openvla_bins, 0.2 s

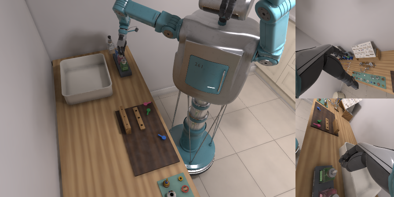R -178 -321 1544, -1 67 74, -34 70 -63, 0, tips 17 50 120, 26 55 127, 5 48 124. L 214 -240 568, -9 78 62, 46 -52 71, 96, tips 15 12 123, 21 -106 124, 4 -106 125. Base. Camera 1133, 0 -66 -75

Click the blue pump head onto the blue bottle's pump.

130 139 96 128 128 128 109 127 115 127 129 139 128 128 139 128 128 128 128 128 128 128 255 128 128 128 128 128 128 128 128 128 128 128 128
